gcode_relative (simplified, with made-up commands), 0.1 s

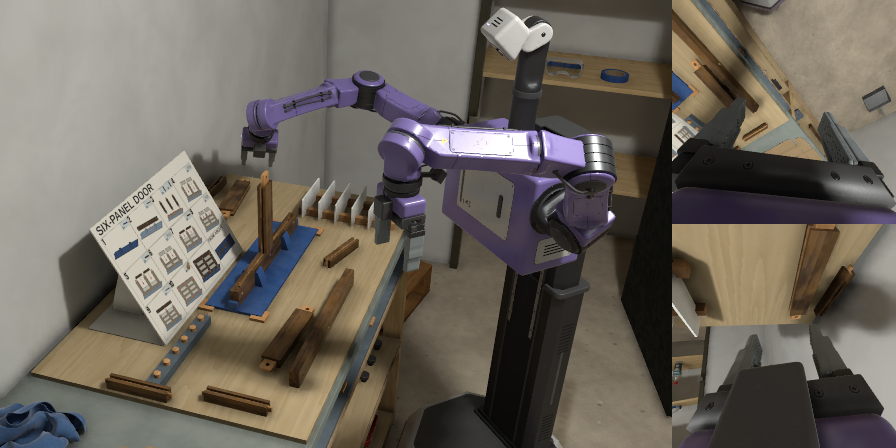R 477 -569 1015, -11 -52 -85, 93 -35 9, 64. L 528 255 1193, 0 0 -100, 0 100 0, 94. Base. Camera 1187 1268 1924, -40 -77 -49, -89 45 3

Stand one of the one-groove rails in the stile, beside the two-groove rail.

T1 G91 G1 X6.3 Y-18.0 Z-15.5 A0.8 B1.0 C-3.4 S63.6
